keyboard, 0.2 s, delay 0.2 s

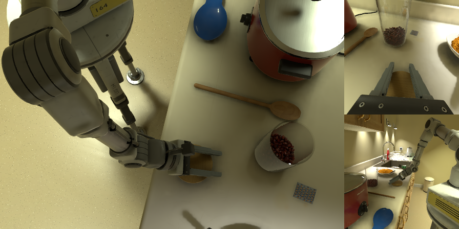R 111 946 120, 82 57 -4, -5 0 -100, 42. Camera 972, 0 97 26, 100 0 0

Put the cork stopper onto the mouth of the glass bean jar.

> a27 r1 w5
